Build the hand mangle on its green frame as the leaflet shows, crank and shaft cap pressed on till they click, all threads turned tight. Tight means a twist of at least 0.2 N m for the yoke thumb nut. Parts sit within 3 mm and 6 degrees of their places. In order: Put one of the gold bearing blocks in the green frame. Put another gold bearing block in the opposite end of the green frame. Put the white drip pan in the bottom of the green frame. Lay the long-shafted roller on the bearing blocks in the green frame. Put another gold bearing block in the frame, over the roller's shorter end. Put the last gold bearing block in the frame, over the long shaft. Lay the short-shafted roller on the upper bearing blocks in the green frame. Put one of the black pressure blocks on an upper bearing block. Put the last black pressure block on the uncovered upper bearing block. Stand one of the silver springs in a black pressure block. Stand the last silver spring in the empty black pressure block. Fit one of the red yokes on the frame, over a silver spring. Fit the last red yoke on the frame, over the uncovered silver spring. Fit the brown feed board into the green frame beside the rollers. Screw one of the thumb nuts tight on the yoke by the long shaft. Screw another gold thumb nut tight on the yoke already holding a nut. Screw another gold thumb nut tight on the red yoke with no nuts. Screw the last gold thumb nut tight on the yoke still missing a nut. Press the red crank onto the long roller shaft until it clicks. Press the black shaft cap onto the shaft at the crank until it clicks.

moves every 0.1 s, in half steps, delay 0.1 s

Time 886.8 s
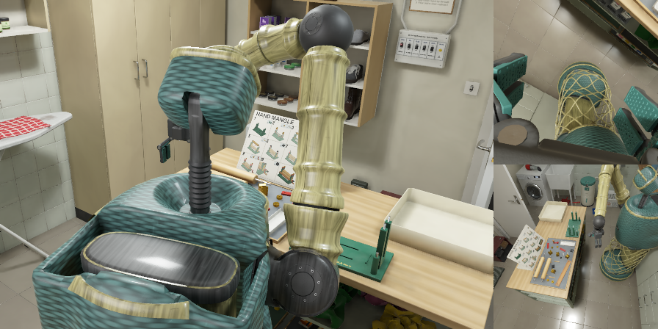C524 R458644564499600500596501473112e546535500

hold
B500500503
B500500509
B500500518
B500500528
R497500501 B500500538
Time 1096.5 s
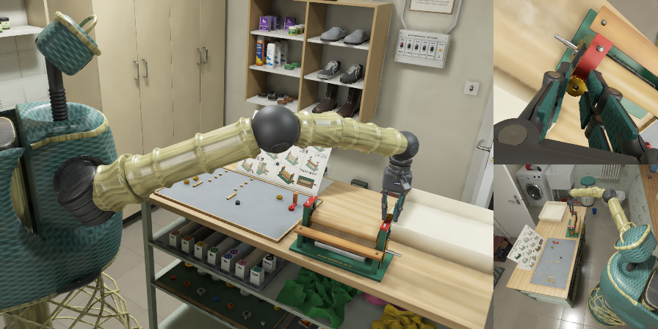C524 R622679562499600500407499537023e521591504

hold
hold
R499498502500504500500
R499498502500520500500
R499498502500534500500
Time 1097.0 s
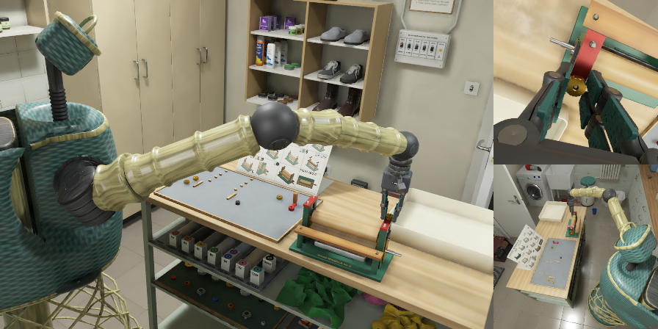C524 R622679562500600501412499547022e521590505

R499498502498526499500
R499498502498510499500
hold
hold
R499498502500502500510
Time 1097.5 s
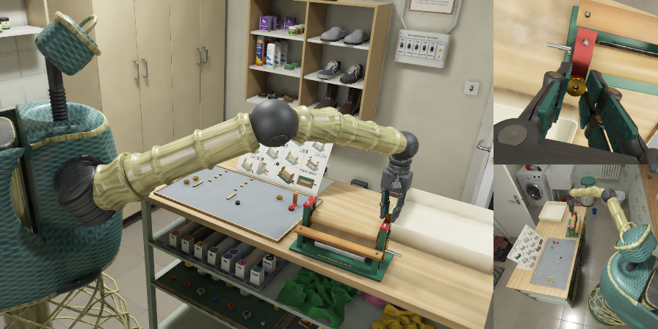C524 R622679562500600500417500556022e521589506

Re502506492
hold
hold
hold
hold
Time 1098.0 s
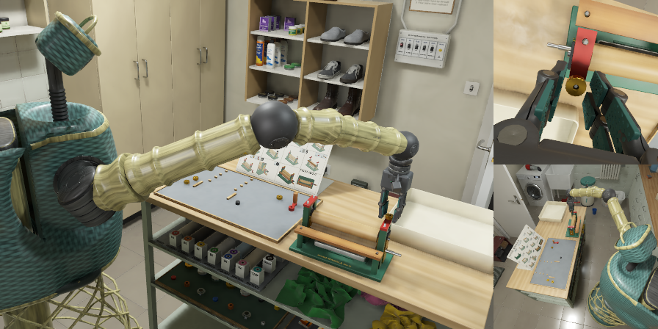C524 R622679562500600500418500557032e521590506

R490476511500496500505
R480460521500492500500
R460466547500480500500
R443488572500470500500
R435506581500466500500e488478514
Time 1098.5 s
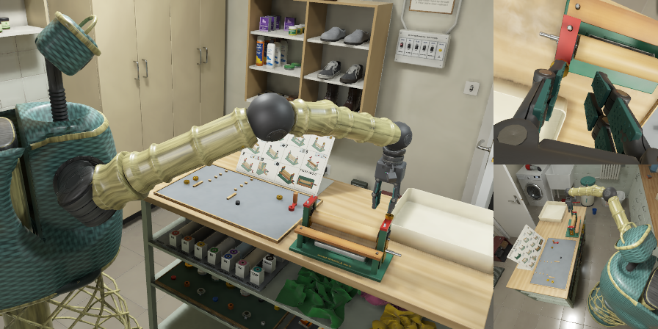C524 R615673571500600500411500545037e518584508

R434516580500464500500e493486514
R434522579502464501500e494490520
R434526580500464500500e496494525
R433528585500462500500e499498529
R433528582501462503500e500502531
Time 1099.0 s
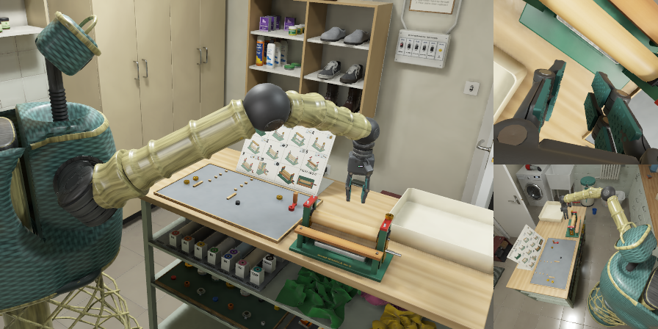C524 R597680593501600500401501512037e516581514

R434528580501462503500e500504534
R434528579500462500500e499504536
R435528581500462500500e499506540
R436528580502464501500e501510541
R434528579502464501500e500510543
